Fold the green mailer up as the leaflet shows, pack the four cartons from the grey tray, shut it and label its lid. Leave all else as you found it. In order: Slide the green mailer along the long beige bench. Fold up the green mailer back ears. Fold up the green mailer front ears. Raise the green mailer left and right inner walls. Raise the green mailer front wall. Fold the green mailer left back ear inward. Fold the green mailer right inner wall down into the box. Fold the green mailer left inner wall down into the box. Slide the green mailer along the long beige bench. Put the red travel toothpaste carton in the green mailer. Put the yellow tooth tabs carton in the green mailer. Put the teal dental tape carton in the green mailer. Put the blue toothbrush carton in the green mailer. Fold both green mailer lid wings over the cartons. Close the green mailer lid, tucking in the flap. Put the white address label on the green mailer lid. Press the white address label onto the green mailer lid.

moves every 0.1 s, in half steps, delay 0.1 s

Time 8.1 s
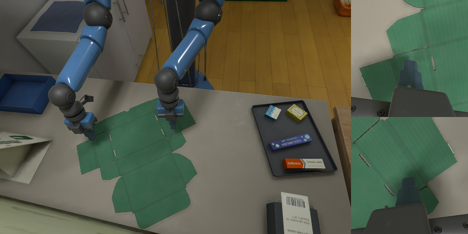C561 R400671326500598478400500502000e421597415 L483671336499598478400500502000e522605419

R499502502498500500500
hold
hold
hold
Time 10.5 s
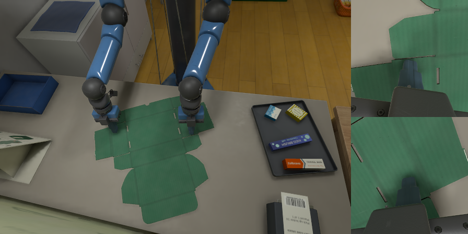C561 R418679338499597476400500502000e430607429 L501679333499597477400499502000e530608420

R563512544 L559512496
R562512542 L557512496
R562512540 L555512499
R559512539 L551512500
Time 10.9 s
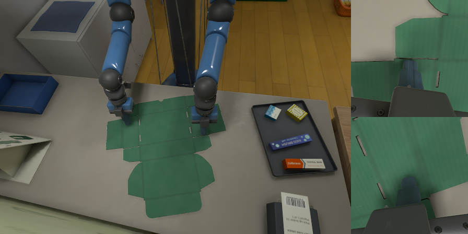C561 R433679348499597476400499502000e435612440 L515679332499597477400499502000e534609421

R555512538 L547512499
R552512534 L543512498
R547512530 L539512499
R537512526 L533512500
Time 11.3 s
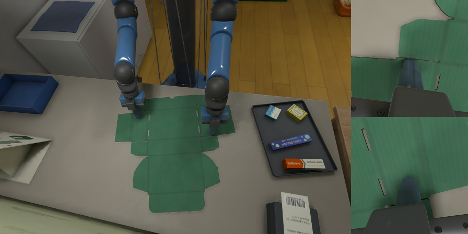C561 R443679354499597476400499502000e438614447 L523679331499597477400499502000e537610422

R522512515 L521512501
hold
hold
hold
R500488500 L502502501
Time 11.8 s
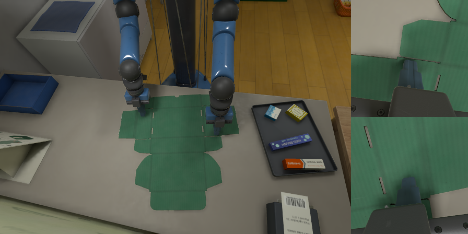C561 R448679357499597477400500502000e439614450 L527679331499597477400499502000e539610422

R498466492 L504490501
R490466459501500504500 L505476497500500498500
R478482429500498508500 L506468492499500496500
R470494415500498510500 L512478483500498492500
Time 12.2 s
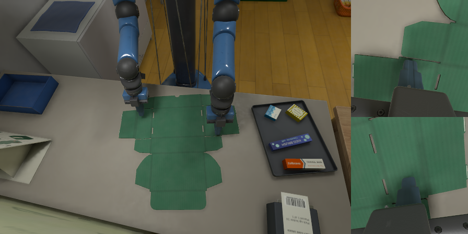C561 R447674354498597478400499502000e439614446 L528677331500597477400500502000e539610423

R469500411500500510500 L520492472501498489500
R471504410500498510500 L523500468501498487500
R472504412500498510500 L525504469499498488500
R475500424498500509500 L522504474500500490500
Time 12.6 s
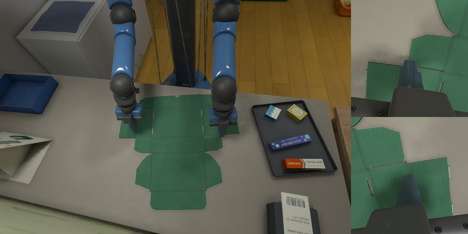C561 R440674334491597478400491500000e440606426 L532674325507597478400508501000e538607417

R481498439498500507500 L519500479500500492500
R490500468 L512498489
hold
hold
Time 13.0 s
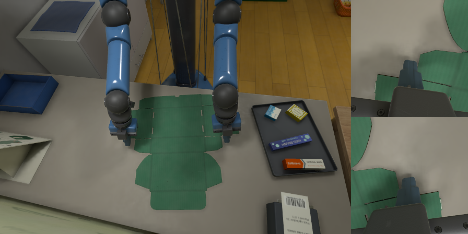C561 R436674320486597478401486500000e440595410 L536674320513597478401513501000e538605412

hold
hold
R500500500
R500508500 L500508500
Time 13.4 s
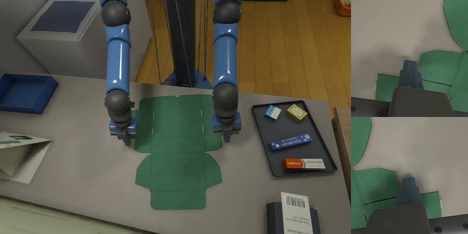C561 R436674321486596477401486500000e440595411 L536674321513597478401513500000e538605412

R502520501 L500522500
R504524501 L498526500
R506520500 L494520500
R509514502 L492514500
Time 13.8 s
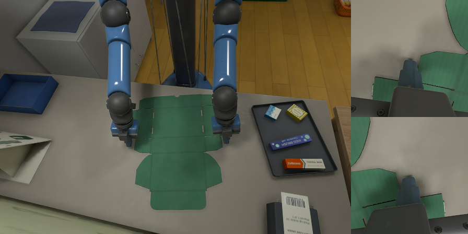C561 R436678321486597478401486500000e440594409 L536678321513597478401513500000e538604411

R511506501 L490506500
R513504501 L488504501
R514504499 L485504500500500500500
R512500499 L487500499
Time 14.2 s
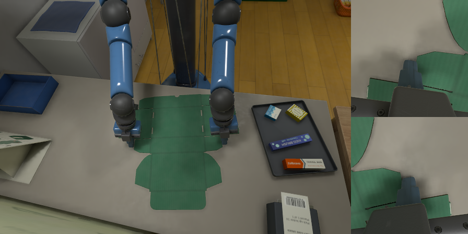C561 R438680321486596477401486501000e441593408 L534680321513596477401514500000e537604411

R512492499 L487492499
R514480499501500496500 L486480501501500504500
R516468500500500492500 L484468502500500506500
R525462502499500488500 L476462502499500513500
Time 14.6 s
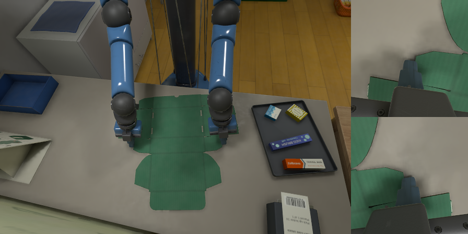C561 R439678321485596478401485500000e441594409 L533678320515596478401515500000e536604411

R532464502500500484500 L468464502500502518500
R531472500500500484500 L469472501500502518500
R525486500500500485500 L475486500501500514500
R508500500501500487500 L492500500502500510500
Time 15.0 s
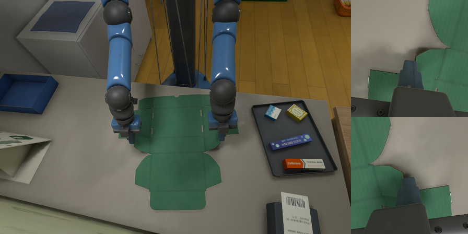C561 R442669321493597477400493501000e441596412 L529669321506597477400506500000e537605413

R486512501501500489500 L513510501500500510500
R467524500 L533522500500500508500
R452532500 L547532499
R461536501 L539538500
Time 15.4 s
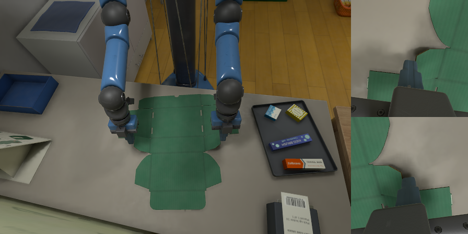C561 R441670321499598478400499500000e438597412 L531670321501597477400501500000e539606413

R486538501 L515540502
R511530501 L490530502
R529516501 L469516501
R531498500500500498500 L467498500500500502500
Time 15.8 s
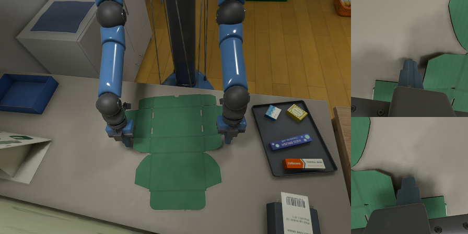C561 R436679321500598478400500501000e436594409 L536679321500597478400500500000e541605412

R522482499500500494500 L480482501500500506500
R519474501500500484500 L482472500500500515500
R523470502500500473500 L476470502500500527500
R531468500499500471500 L468468502501502531500
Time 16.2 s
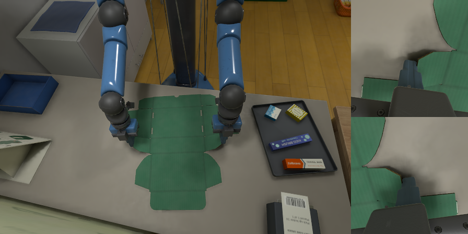C561 R441676321505597478400505500000e437595410 L531676320495597477400495500000e540605412

R539466500500500475500 L461466501500502525500
R549470500500500482500 L452470500500500516500
R557476498500500492500 L442476498
R562490501 L436490500
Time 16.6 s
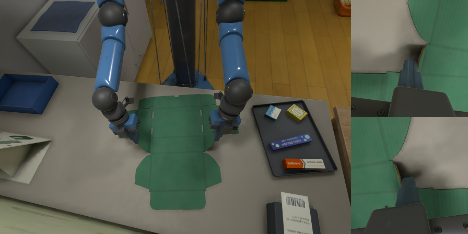C561 R450669321523595477403523500000e436597413 L523669321477595478403477500000e541606414

R564506500 L436506501
R558524500 L445524501
R547536499 L452536500
R533540500 L465540500
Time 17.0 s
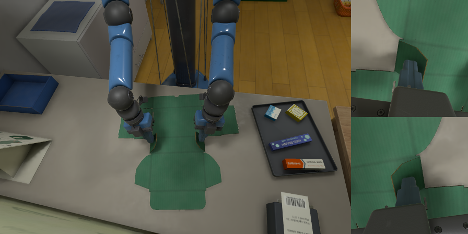C561 R463670321523595478403524500000e442596412 L509670321477595478403476500000e536605412

R521538501 L479538499
R511526501 L490528500
R504510501
R496492501 L503492503
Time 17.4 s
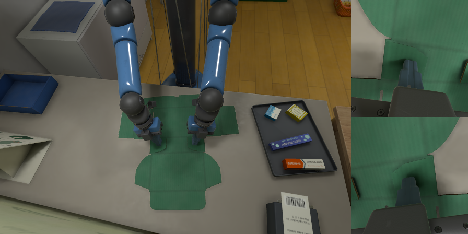C561 R468678321523595478403524501000e445592408 L504678320477595478403476500000e533603410

R488470501 L513470501
R473456500 L527456500
R461456501 L539456500
R459454502 L541454500
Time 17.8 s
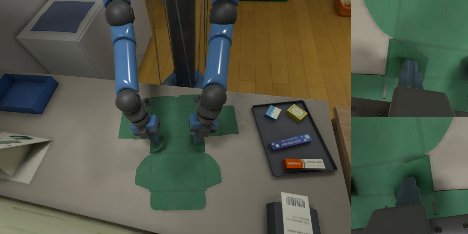C561 R465672321523595478403524500000e443595411 L507672321477595478403476500000e535604412

R469448501 L529448501
R474452521501500504500 L526452522501500496500
R473466558501500514500 L529466559501500487500
R472482587503500520500 L528482588503500481500
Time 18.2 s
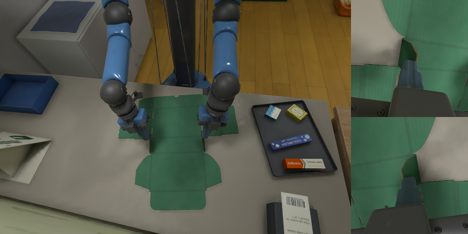C561 R458661323522595478403523500000e440599416 L514661322478595478403477500000e538606415

R474496601503500522500 L525496601503500479500
R475506605503500522500 L526506603503500479500
R474510603503500522500 L526510603504500476500
R476510601504500524500 L525510601504500476500
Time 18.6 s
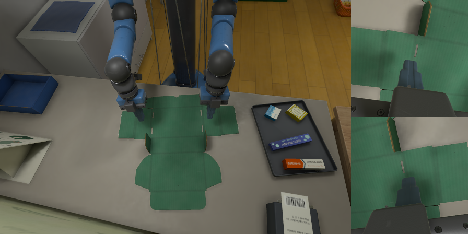C561 R452660344507598479400508501000e440610435 L520660343492598479400492500000e539613433

R476512601504500524500 L525510601504500476500
R469522592505500519500 L531522591503500481500
R457540575504500516500 L541540574502500485500
R452554549503500512500 L547554548501500489500
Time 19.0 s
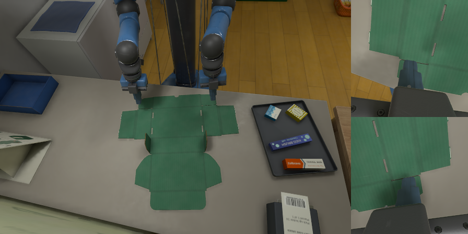C561 R446663365491598482400491501000e439615454 L526663365509598482400509500000e542617452

R455560519 L546560519
R469546501 L533546502501500498500
R487522499 L514522499
hold
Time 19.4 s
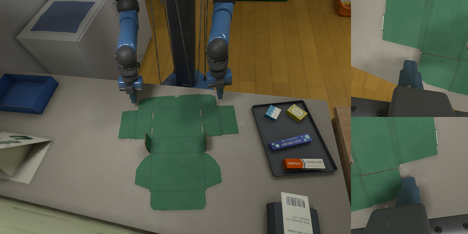C561 R437673372486598483401486501000e437616461 L535673372513598482401514500000e544617460

hold
hold
R500498500
R500502498 L500502498
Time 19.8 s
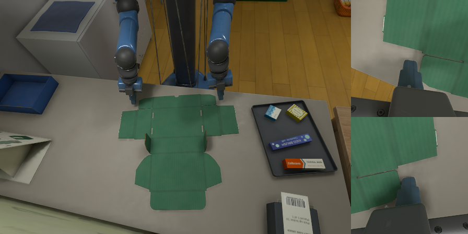C561 R436675372486598483401486501000e437616461 L536675371514597483401514500000e544617460

R498514499500498500500 L496514499
R496524501 L493524504
R500524502 L493522504
R506518500 L492518502
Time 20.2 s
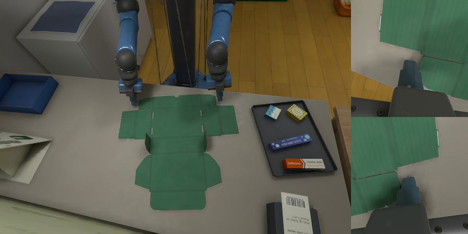C561 R436678372486598483401486500000e437616461 L535678371514597483401514500000e544617460

R508508500 L490510500
R510502500 L490504500
R512502499 L487504499
R514502499 L485502500
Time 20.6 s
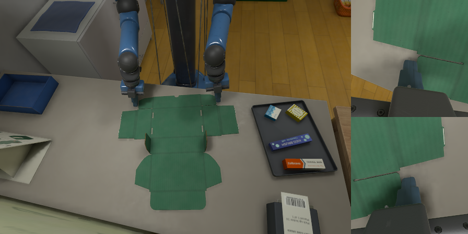C561 R438680372486598483401486500000e437616461 L534680372515597482401515500000e544617459

R510496500 L485496500
R510486500 L485488500
R514472499499500494500 L483474498500500506500
R520464499500500490500 L482464500501500512500
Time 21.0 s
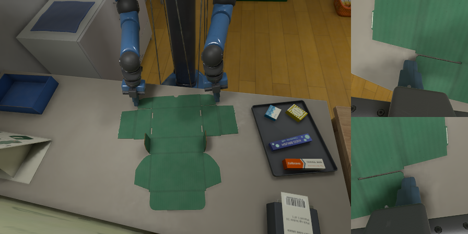C561 R438679372485597483401485500000e437616461 L533679372516597483401516500000e544617459

R529464501500500484500 L473462500500500516500
R531466500500500482500 L469466500499500519500
R520474499500500485500 L477474500500500515500
R510484498500500490500 L489484499500500510500
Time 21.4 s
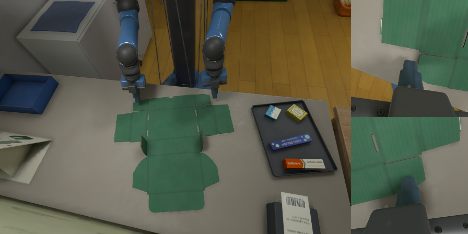C561 R442672372492598483400491500000e437616461 L529672372509598483400509500000e544617459

R489498499500500492500 L512496499500500508500
R468508502500500494500 L533508500500500506500
R455522501 L544524501501500504500
R453536501 L546536501
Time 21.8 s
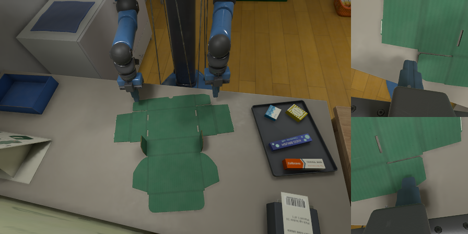C561 R442670371499599483400499500000e437616461 L529670371501598482400501500000e544617461

R473542500 L527540501
R498538500 L502538501
R520524499 L480524501
R533506500500500498500 L467506500498500500500
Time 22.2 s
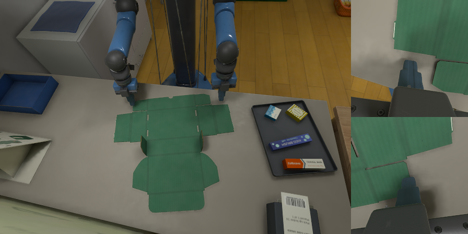C561 R435678372500599483400500500000e436616462 L536678372500599483400500500000e544617461

R529490501499500494500 L473490500499500504500
R518478500500500490500 L484478500500500510500
R518470500501500481500 L484470500501500520500
R523466500501500471500 L475466500499500529500
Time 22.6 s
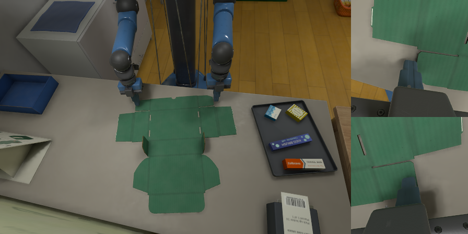C561 R440678372503598482400503500000e436616462 L531678372498598483400498500000e544617461

R531464500500500473500 L467464500499500527500
R541466500499500480500 L459466500501500520500
R554474501501500487500 L447474501501500512500
R562484501 L438484499
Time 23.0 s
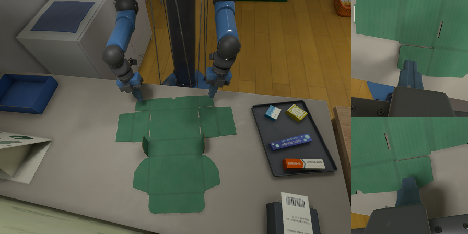C561 R448669372522596483403522500000e436616462 L523669372478596483403478500000e544617462

R564500499500500500500 L438500499
R562514499 L440516499
R551530500 L448530499
R539540500 L459538500
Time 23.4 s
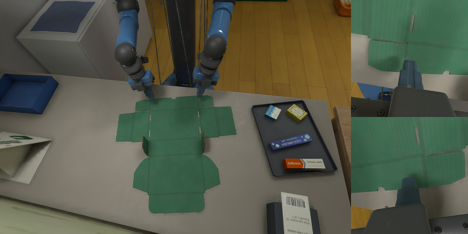C561 R460668372523596483403524500000e437616461 L511669372477596483403476500000e544617459

R525540502 L473538500
R515534502 L485532500
R506518500 L494518501
R500502500 L500502502
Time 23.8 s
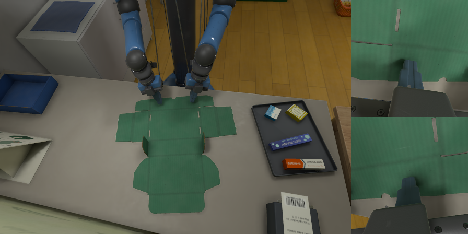C561 R468678372524596483403524500000e438616460 L503678371476596483403476499000e543617457

R490476500 L510478500
R480456501 L520458499
R467454500 L533454500
R459458500 L542458502
